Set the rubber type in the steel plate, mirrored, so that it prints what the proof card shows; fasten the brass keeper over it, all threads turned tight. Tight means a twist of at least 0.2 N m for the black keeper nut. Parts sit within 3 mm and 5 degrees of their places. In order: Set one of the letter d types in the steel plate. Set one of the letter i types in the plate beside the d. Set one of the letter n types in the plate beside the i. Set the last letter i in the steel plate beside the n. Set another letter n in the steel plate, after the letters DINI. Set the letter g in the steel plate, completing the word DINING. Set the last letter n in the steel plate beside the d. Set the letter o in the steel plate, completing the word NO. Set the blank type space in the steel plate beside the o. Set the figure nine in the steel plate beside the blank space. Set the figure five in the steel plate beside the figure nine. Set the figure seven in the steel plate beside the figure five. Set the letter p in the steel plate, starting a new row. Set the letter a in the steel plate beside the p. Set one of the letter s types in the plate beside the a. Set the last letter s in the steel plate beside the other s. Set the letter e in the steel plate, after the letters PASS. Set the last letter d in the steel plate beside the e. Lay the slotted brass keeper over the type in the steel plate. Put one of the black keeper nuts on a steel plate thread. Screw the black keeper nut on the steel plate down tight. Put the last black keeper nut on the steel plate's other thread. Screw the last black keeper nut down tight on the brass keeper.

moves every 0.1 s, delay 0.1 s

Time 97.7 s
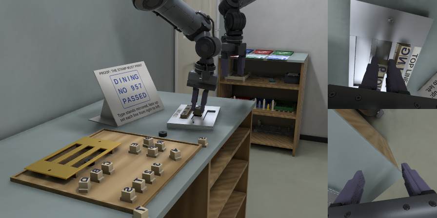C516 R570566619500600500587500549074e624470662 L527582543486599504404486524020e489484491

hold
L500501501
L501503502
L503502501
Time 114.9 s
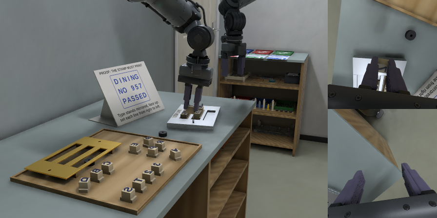C516 R570566620500600500587500549074e624470662 L520572518488599503405488528020e484479456

L511512540501497501500e500498559
L506521524501498501500
L504522509
L502517503
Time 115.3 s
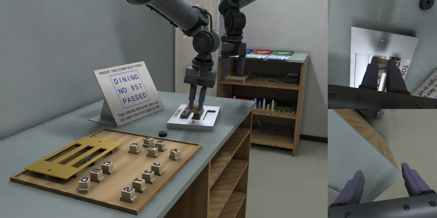C516 R570566620500600500587500549074e624470662 L524579533486599503404486524020e484480482

L500509500
hold
hold
hold
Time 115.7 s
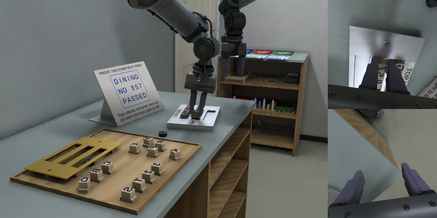C516 R570566620500600500587500549074e624470662 L525582533486599504404486524020e486483482

L500501502
L500501503
L501502503
L501503501
L502503499
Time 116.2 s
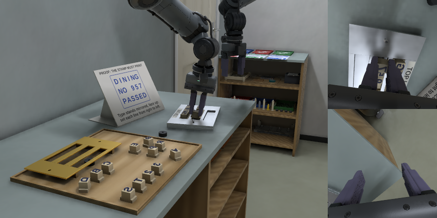C516 R570566620500600500587500549074e624470662 L525583534486599504404486524020e486483483

L503502499499500499500
L501502499498500494500
L500504500497500489500
L500504500498500490500
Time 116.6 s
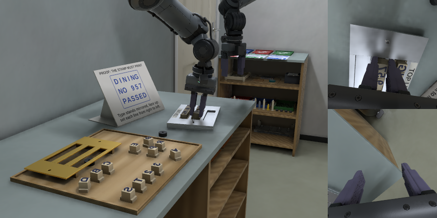C516 R570566620500600500587500549074e624470662 L525584534490599502404490525020e486484482

L500503501499500494500
L500502500
L499501500
hold
